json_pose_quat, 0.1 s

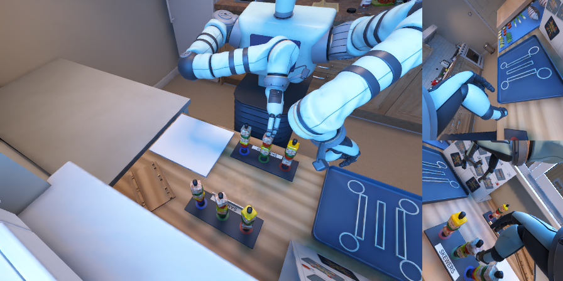R 421 120 190, 0 0 -100, 96 27 0, 58, tips 13 5 104, 18 75 105, 4 76 105. L 496 296 200, -4 -2 -100, 55 -84 0, 27, tips 13 -12 105, 13 -67 105, 5 -37 62. Base. Camera 857 199 634, -52 -38 -77, -51 86 -8
{"right": {"position": [0.421, 0.120, 0.190], "rotation": [0.001, 0.605, 0.796, 0.000], "gripper": 0.058, "thumb": [0.013, 0.005, 0.104], "index": [0.018, 0.075, 0.105], "middle": [0.004, 0.076, 0.105]}, "left": {"position": [0.496, 0.296, 0.200], "rotation": [0.006, 0.959, 0.284, -0.021], "gripper": 0.027, "thumb": [0.013, -0.012, 0.105], "index": [0.013, -0.067, 0.105], "middle": [0.005, -0.037, 0.062]}, "base": [0.000, 0.000, 0.000]}

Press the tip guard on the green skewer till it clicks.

{"right": {"position": [0.422, 0.120, 0.185], "rotation": [0.000, 0.605, 0.796, 0.000], "gripper": 0.036, "thumb": [0.013, 0.017, 0.105], "index": [0.018, 0.064, 0.106], "middle": [0.004, 0.064, 0.105]}, "left": {"gripper": 0.028, "thumb": [0.013, -0.011, 0.105]}}
